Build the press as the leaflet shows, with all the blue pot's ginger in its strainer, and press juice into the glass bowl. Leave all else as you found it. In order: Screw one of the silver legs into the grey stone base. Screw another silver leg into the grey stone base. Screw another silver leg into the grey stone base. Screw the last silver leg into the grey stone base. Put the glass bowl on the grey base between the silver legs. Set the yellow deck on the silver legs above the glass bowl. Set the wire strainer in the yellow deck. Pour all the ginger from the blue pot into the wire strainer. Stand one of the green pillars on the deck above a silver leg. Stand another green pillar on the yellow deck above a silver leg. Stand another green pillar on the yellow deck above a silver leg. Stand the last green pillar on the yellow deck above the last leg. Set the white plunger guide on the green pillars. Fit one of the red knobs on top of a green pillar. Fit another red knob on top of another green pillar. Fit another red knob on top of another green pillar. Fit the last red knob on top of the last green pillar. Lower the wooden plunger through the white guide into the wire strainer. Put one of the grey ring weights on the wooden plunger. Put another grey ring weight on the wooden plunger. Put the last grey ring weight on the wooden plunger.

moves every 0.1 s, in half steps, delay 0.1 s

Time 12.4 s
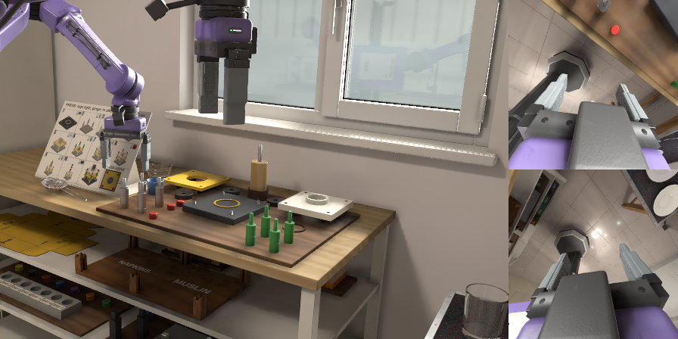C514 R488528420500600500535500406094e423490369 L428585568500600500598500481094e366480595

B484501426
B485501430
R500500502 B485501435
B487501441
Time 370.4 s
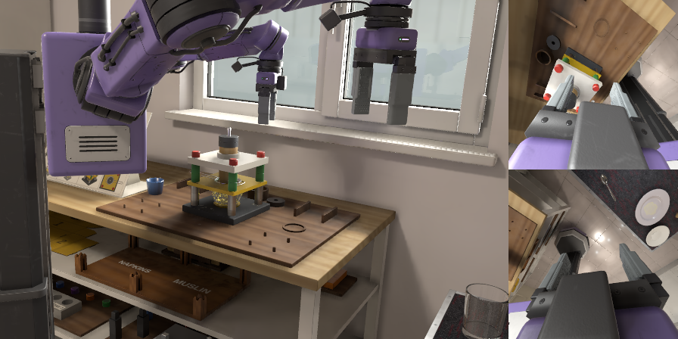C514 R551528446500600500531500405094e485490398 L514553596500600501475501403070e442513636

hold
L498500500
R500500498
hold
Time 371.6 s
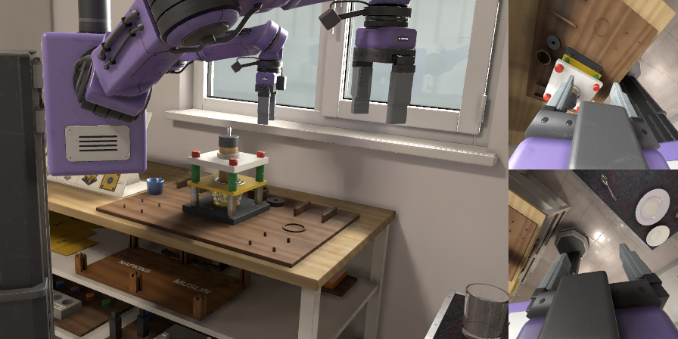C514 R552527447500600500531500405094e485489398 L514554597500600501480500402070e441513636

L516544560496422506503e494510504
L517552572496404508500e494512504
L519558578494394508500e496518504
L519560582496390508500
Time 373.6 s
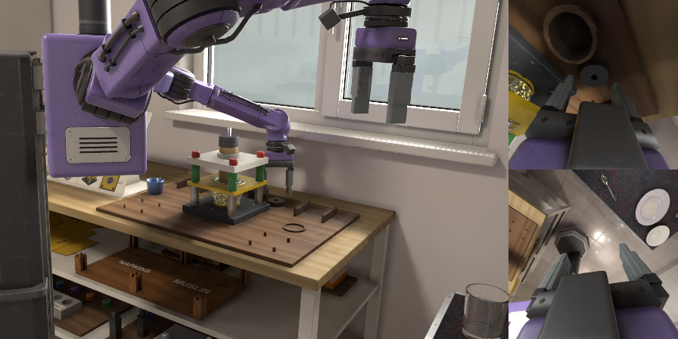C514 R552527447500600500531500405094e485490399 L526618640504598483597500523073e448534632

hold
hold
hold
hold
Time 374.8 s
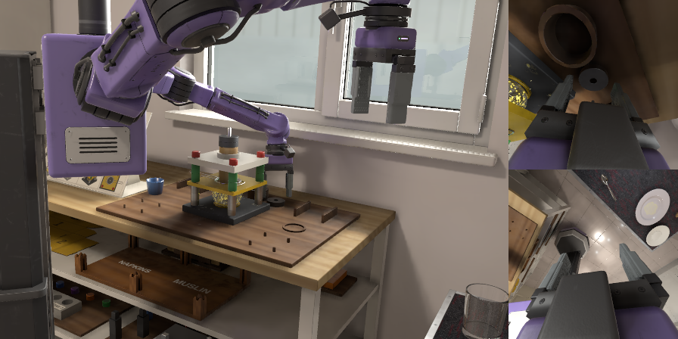C514 R552527447500600500531500405094e485490399 L526621640504598483597500523073e449536631

L500524500
hold
hold
L498502500500498500460
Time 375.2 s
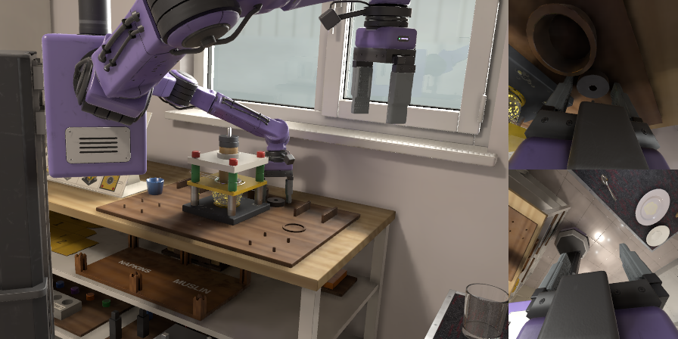C514 R552527447500600500531500405094e485490399 L526625640504598483597500523073e450537630

L498500500500500500460
L500500500500500500460
L500500500500500500490
L500500500500500500490
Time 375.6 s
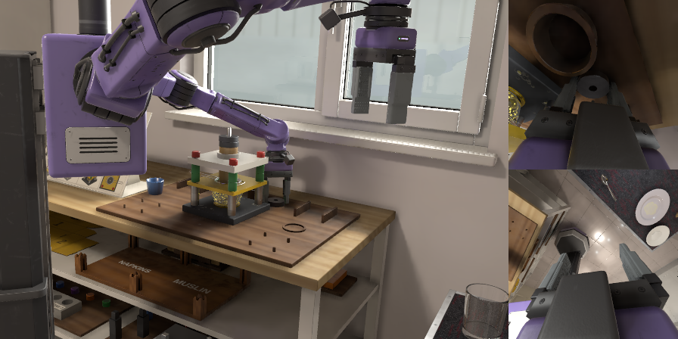C514 R552527447500600500531500405094e485490399 L526625640504598483597500523057e450537630

L500500500500500500490
hold
hold
hold
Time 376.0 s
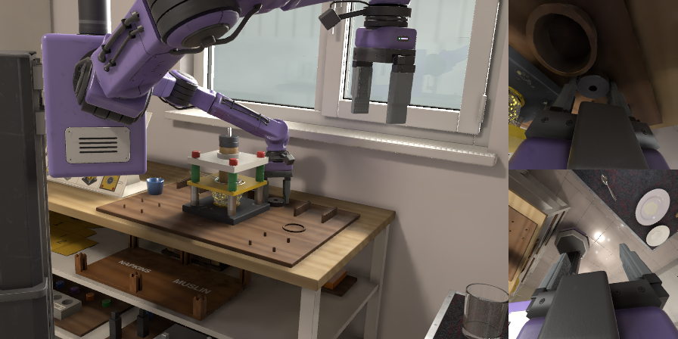C514 R552527447500600500531500405094e485490399 L526625640504598483597500523057e450537630

hold
hold
hold
L498478500e492494506
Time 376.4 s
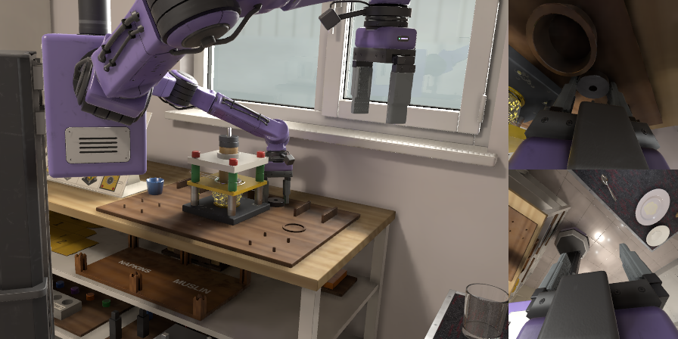C514 R552527447500600500531500405094e485490399 L526625640504598483597500523057e450537630

L496452500e482482516
L492412496500508500500e470462526
L484382492500516500500e460448534
L478362488500522500500e456440534
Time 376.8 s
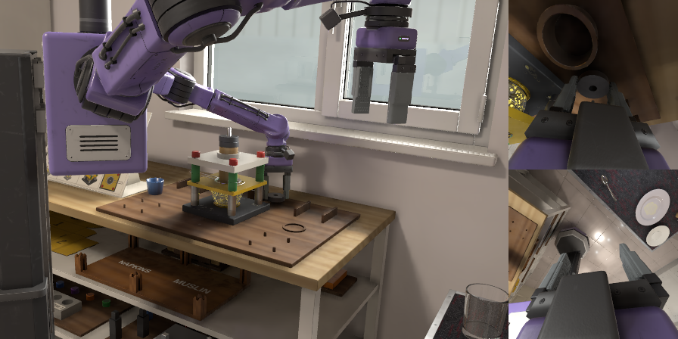C514 R552527447500600500531500405094e485489398 L526616640504599483598500521057e445532633

L474354486500526500500e456440530
L472352484498528500500e458440526
L468352484498530500500e460446520
L456358478498540502500e454454518
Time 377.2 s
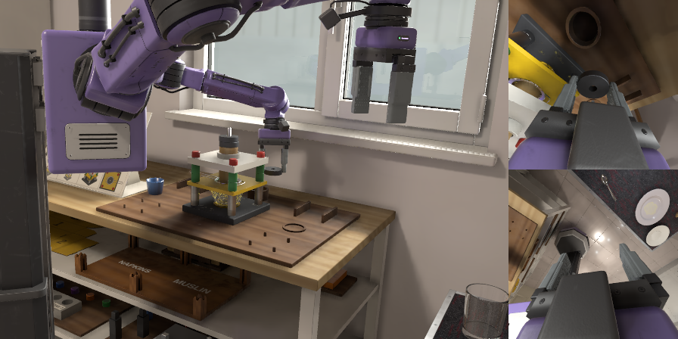C514 R552527447500600500531500405094e485490398 L521593638502599483600499507057e438522638

L442364470500554502500
L424378461500572502500
L410388453500586500500
L402398451498594500500
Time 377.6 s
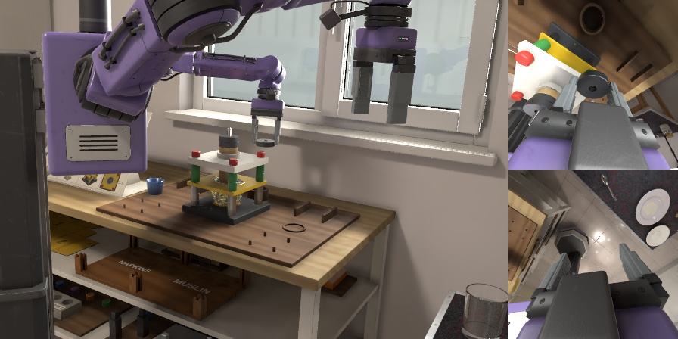C514 R552527447500600500531500405094e485489398 L512571633496599484597500475057e428516641

L404404451498592502500
L418420459498580502500e458486506
L436438468500562502500e468494504
L460462480500540502500e482498502
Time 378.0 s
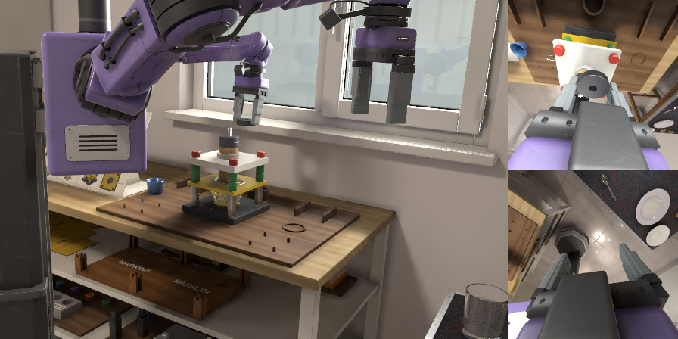C514 R552527447500600500531500405094e485490398 L497557625489599487573500432057e420513642

hold
hold
hold
hold
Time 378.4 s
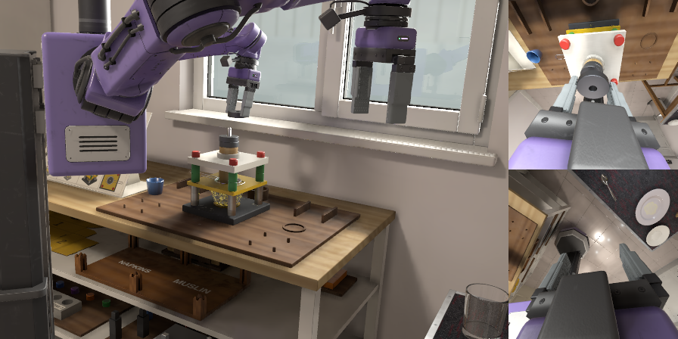C514 R552527447500600500531500405094e485490398 L493554623487599489564500423057e419513642

hold
hold
L500498500
hold
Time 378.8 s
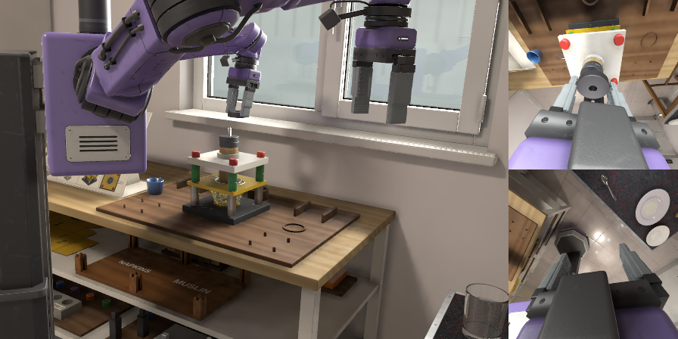C514 R552527447500600500531500405094e485490398 L493553623487598489564500423057e419513642

hold
hold
hold
hold
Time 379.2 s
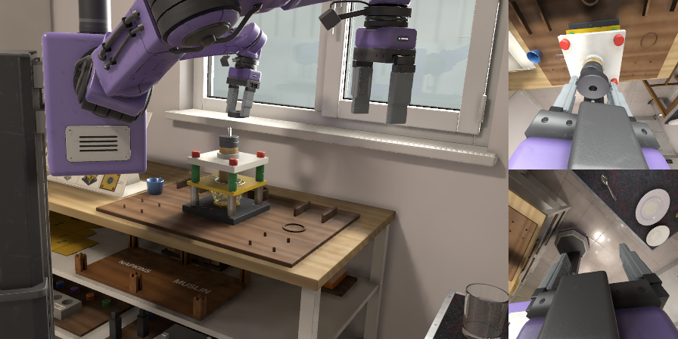C514 R552527447500600500531500405094e485490398 L493554623487598489564500423057e419513642

hold
hold
hold
hold
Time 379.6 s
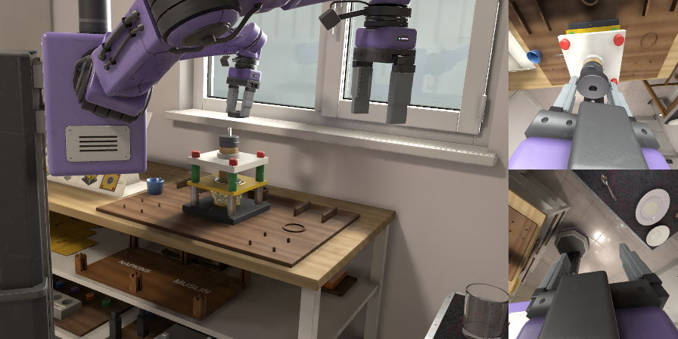C514 R552527447500600500531500405094e485490398 L493554623487598489564500423057e419513642

hold
hold
L484508488
L470520480498500500500
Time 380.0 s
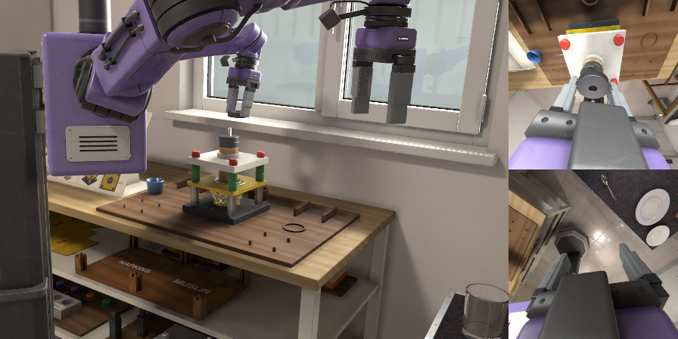C514 R552527447500600500531500405094e485490398 L493554623487598489564500423057e418513642

L464532476
L470538482498500502500
L482536488
L492532494
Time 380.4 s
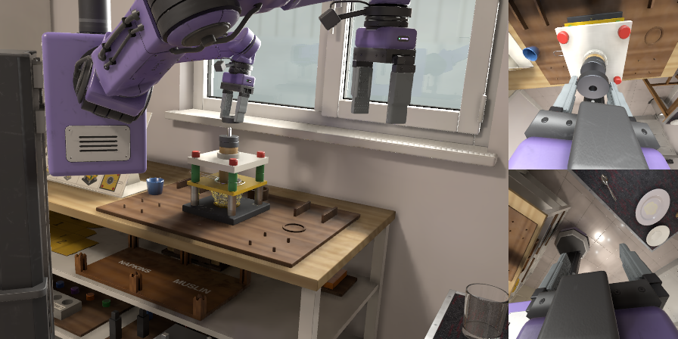C514 R551527447500600500531500405094e485490398 L488559620486598488564500423057e414515643

L498534496
L500536494
L500534494
L500528496
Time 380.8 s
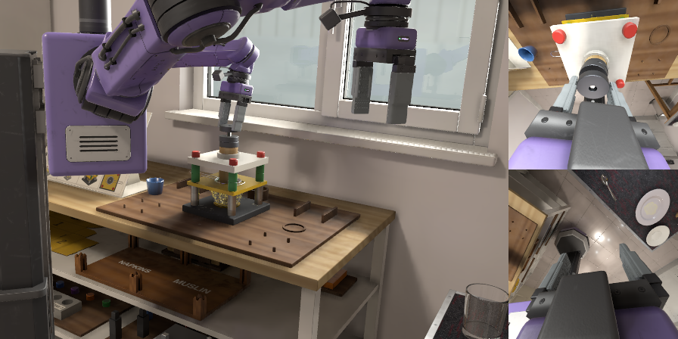C514 R552527447500600500531500405094e485490398 L488565619486598488564500423057e414516643

L500518498
hold
hold
hold
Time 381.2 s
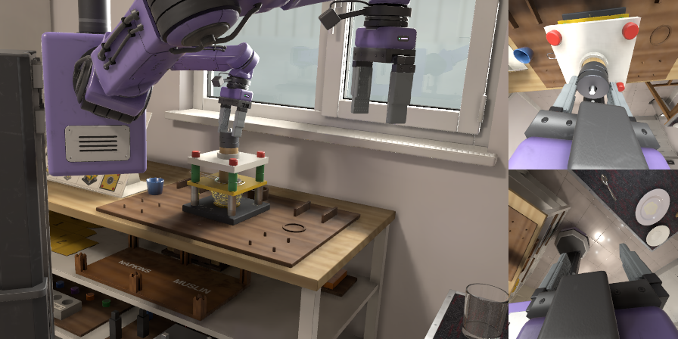C514 R552527447500600500531500405094e485490398 L488568619487598488564499423057e413517643

hold
hold
L500498502500500500500
hold
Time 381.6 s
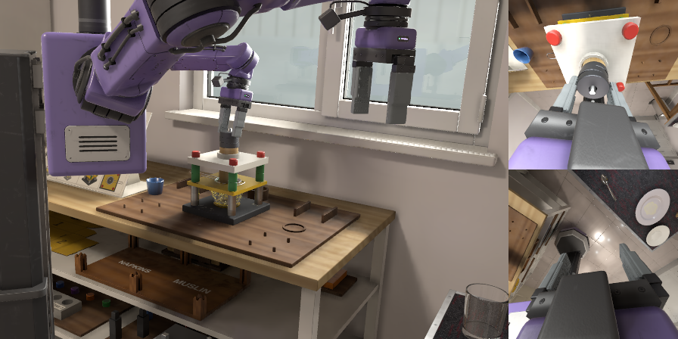C514 R552527447500600500531500405094e485490398 L488568619487598488564499423057e413517643

hold
hold
hold
hold
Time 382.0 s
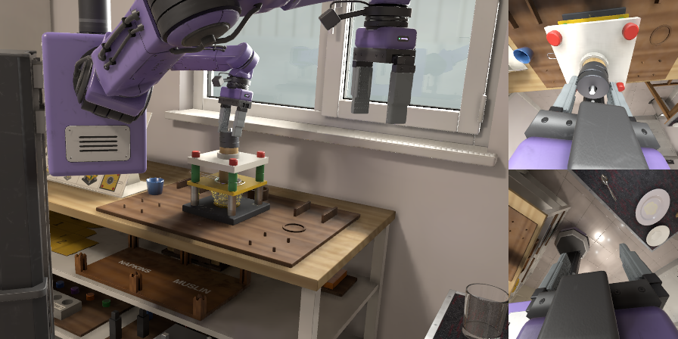C514 R552527447500600500531500405094e485490398 L488567619486598487564499423057e413517643

L500502498500500500513
hold
hold
L500500500
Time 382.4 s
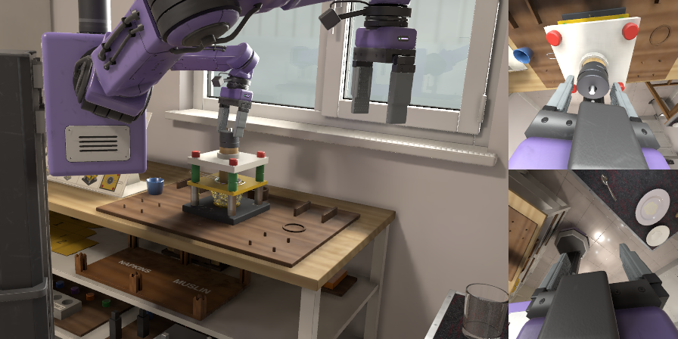C514 R552527447500600500531500405094e485490398 L488568619487598487564499423070e413517643

L500490500
L498474500502500500500
L490450496
L474424484
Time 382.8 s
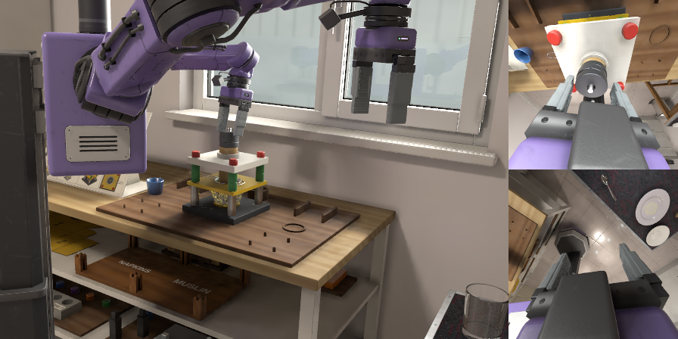C514 R552527447500600500531500405094e485490398 L488565619487598488564499423070e413516643

L454408472
L436404460
L430416457500500502500
L438434462
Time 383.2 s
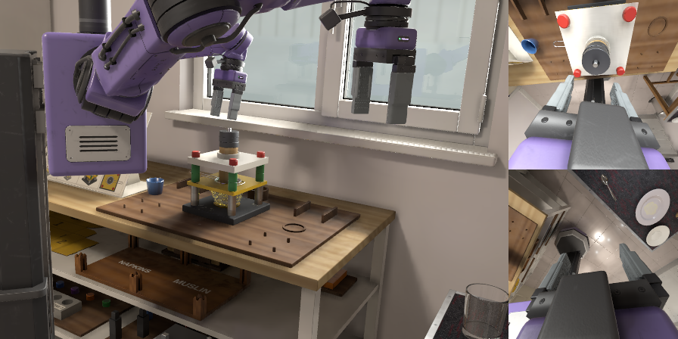C514 R552527447500600500531500405094e485490398 L480551614487598488564499423070e407513643

L454454472
L474474484
hold
hold
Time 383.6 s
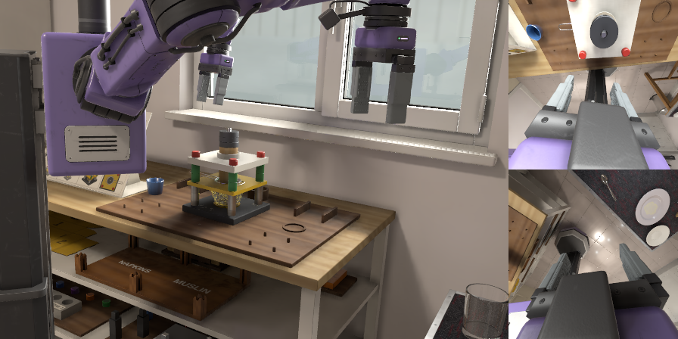C514 R552527447500600500531500405094e485490398 L473543610486598488564500423070e404512643

hold
hold
hold
hold
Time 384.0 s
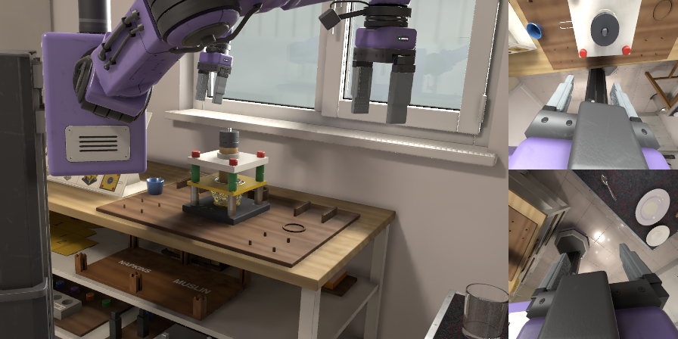C514 R552527447500600500531500405094e485490398 L473543609486598488564500423070e404512643

hold
hold
hold
hold
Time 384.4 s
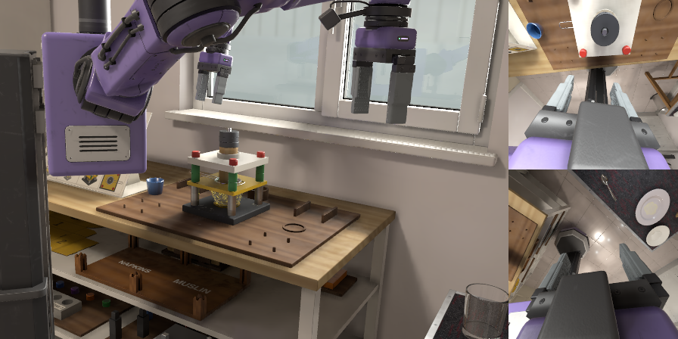C514 R552527447500600500531500405094e485490398 L473543609486598488564500423070e404512643

hold
hold
hold
hold
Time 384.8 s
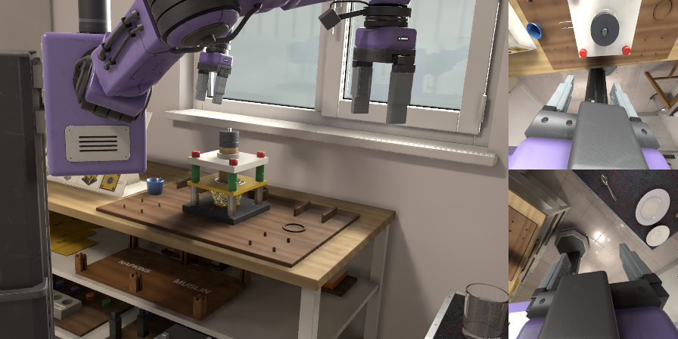C514 R552527447500600500531500405094e485490398 L473543609486598488564500423070e404512643

hold
hold
hold
hold
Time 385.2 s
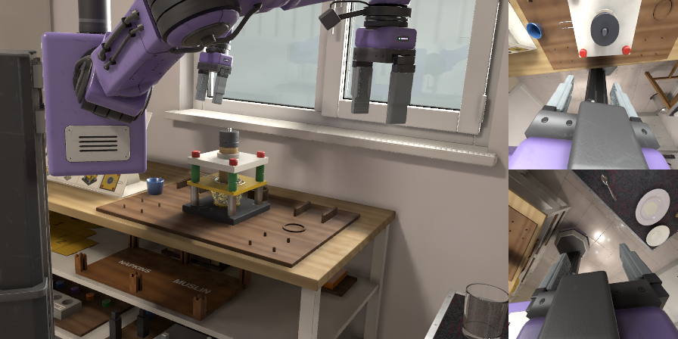C514 R552527447500600500531500405094e485490398 L473543609486598488564500423070e404512643

hold
hold
hold
hold
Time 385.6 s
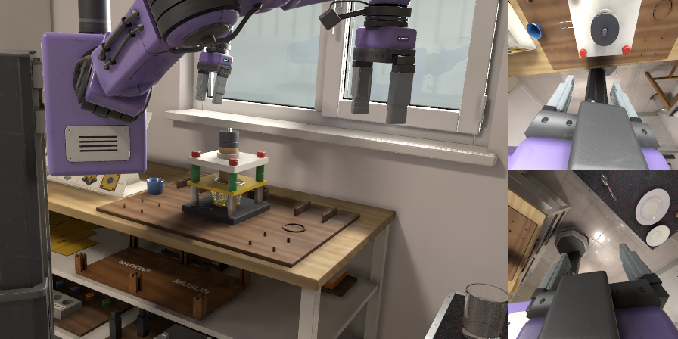C514 R552527447500600500531500405094e485490398 L473543609486598488564500423070e404512643

hold
hold
hold
hold
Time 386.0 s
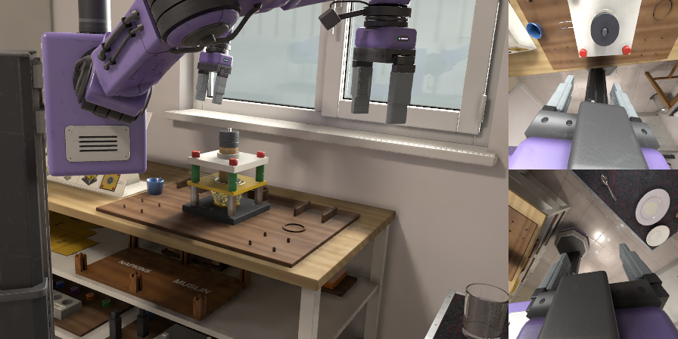C514 R552527447500600500531500405094e485490398 L473543609486598488564500423070e404512643

hold
hold
hold
hold
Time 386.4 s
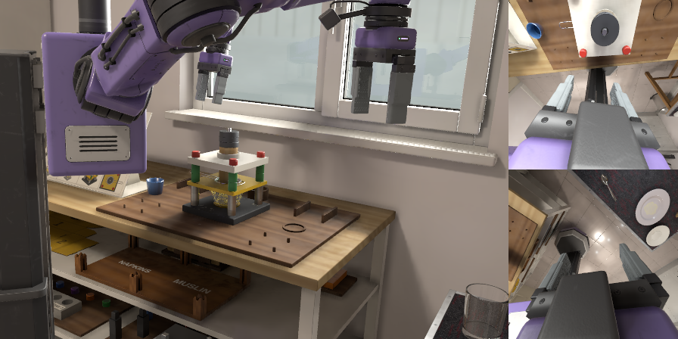C514 R552527447500600500531500405094e485490398 L473543609486598488564500423070e404512643

hold
hold
hold
hold
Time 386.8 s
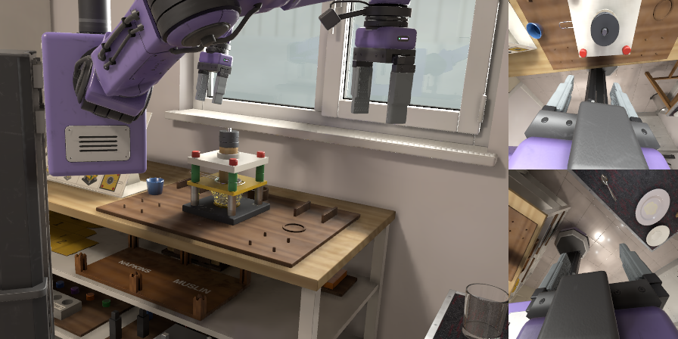C514 R552527447500600500531500405094e485490398 L473543609486598488564500423070e404512643

done
